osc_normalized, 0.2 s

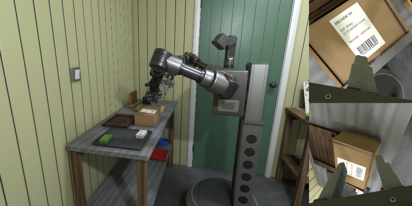R 528 -159 205, 36 28 -89, -82 -35 -44, 50. L 550 48 151, 23 -39 -89, -74 -67 10, 0. Base. Camera 148 1344 522, 28 -93 -25, -96 -29 0

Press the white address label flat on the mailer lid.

[0.000, 0.000, 0.000, 0.000, 0.000, 0.000, 0.09, -0.040, 0.238, 0.096, 0.002, -0.003, 0.003, 0.27, 0.000, 0.000, 0.000]
